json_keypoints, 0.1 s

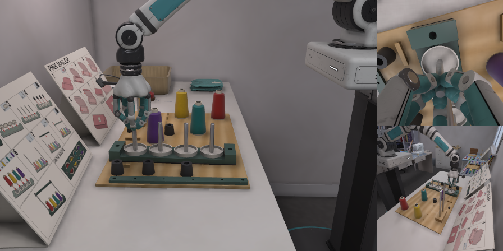R 710 91 115, 0 -1 -100, -94 -34 0, 8, tips 0 -12 146, 11 -4 147, 7 10 146, -7 9 147, -11 -4 146. Base. Camera 562 1058 471, -1 -94 -35, -100 1 1
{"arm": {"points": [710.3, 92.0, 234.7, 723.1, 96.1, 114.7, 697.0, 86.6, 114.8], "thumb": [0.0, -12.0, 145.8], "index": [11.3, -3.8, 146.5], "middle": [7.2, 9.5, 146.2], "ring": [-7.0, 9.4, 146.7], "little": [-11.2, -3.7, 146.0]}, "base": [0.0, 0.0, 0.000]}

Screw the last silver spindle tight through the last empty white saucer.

{"arm": {"points": [709.8, 92.3, 234.7, 719.3, 95.5, 114.7, 700.8, 87.7, 114.7], "thumb": [0.0, -11.5, 145.9], "index": [10.4, -3.3, 146.1], "middle": [6.7, 8.6, 145.7], "ring": [-6.0, 8.5, 146.2], "little": [-10.2, -3.3, 145.5]}, "base": [-0.1, 0.0, 0.000]}
